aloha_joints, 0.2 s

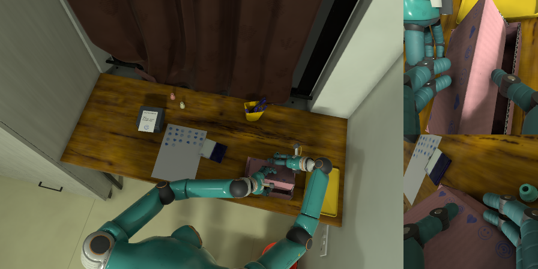R joints 50 45 0 61 88 -93 66, 583 -309 929, 21 74 -64, 52 -64 -57, 29, tips 0 -24 145, 12 23 147, -12 23 147. L joints 78 -6 -52 74 28 -67 84, 476 -308 963, 48 -57 -67, -86 -17 -48, 48, tips 0 34 145, 12 -32 147, -12 -32 147. Torso joints 473. Base. Camera 44 -156 2242, 41 13 -90, 23 -97 -4
[1.366, -0.107, -0.915, 1.298, 0.483, -1.164, 1.465, 0.38, 0.000, 0.034, 0.145, 0.012, -0.032, 0.147, -0.012, -0.032, 0.147, 0.872, 0.785, 0.007, 1.060, 1.537, -1.616, 1.147, 0.23, 0.000, -0.024, 0.145, 0.012, 0.023, 0.147, -0.012, 0.023, 0.147, 0.473, 0.000, 0.000, 0.000]

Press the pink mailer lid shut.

[1.362, -0.104, -0.921, 1.266, 0.528, -1.137, 1.463, 0.40, 0.000, 0.034, 0.145, 0.012, -0.032, 0.147, -0.012, -0.032, 0.147, 0.868, 0.784, 0.006, 1.060, 1.538, -1.620, 1.152, 0.23, 0.000, -0.024, 0.145, 0.012, 0.022, 0.147, -0.012, 0.022, 0.147, 0.472, 0.000, 0.000, 0.000]
